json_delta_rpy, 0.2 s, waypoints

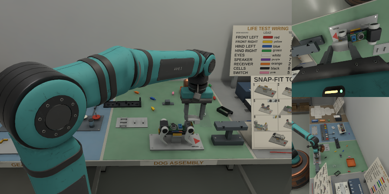R 530 -227 134, 1 -1 -100, -28 96 -1, 48. Camera -208 -238 616, 84 24 -48, 27 -96 0

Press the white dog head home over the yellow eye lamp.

{"arm": {"position": {"x": -0.3, "y": 0.1, "z": -11.2}, "grip": 0.35}}
